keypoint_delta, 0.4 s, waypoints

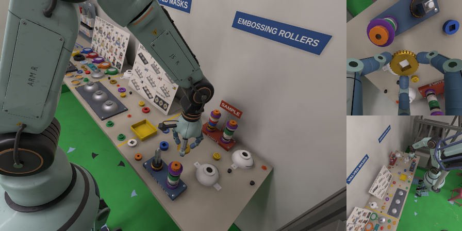R 98 490 406, 2 100 0, 28 -1 96, 44, tips 0 -31 146, 26 15 146, -25 14 146. Base. Camera 678, 7 65 76, 99 -11 0

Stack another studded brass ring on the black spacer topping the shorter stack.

R415511518500500516496500487t500513496i486492494m516493494 B500500500
